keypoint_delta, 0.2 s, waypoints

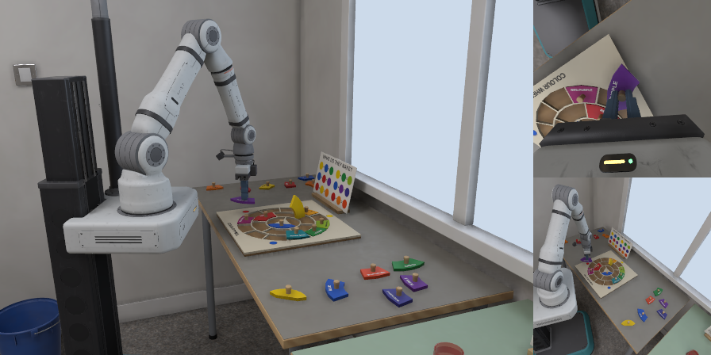R -89 500 1605, -1 100 0, 11 1 99, 13. Base. Camera 575, -1 26 97, 100 2 0

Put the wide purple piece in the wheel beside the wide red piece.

R539501402490501518511501484 B500500500
